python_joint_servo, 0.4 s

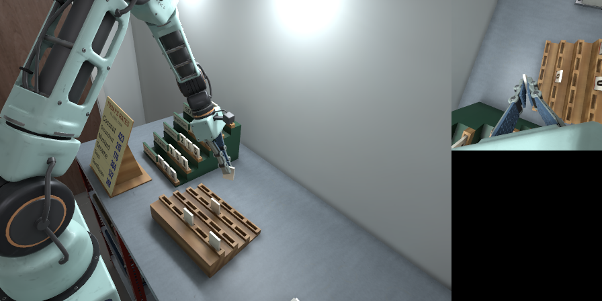R joints -20 36 10 108 -44 44 120, 509 123 980, 21 -34 -92, -84 -54 1, 5. Torso joints 449. Base. Camera 84 -370 1511, 52 62 -58, 78 -62 5
arm.servo_j([-0.345, 0.627, 0.170, 1.881, -0.775, 0.775, 2.088])
arm.gripper.move(0.005)
torso.move(0.449)
base.move(0.000, 0.000, 0.000)

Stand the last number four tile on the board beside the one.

arm.servo_j([-0.168, 0.514, 0.350, 1.943, -0.887, 0.564, 1.428])
arm.gripper.move(0.000)
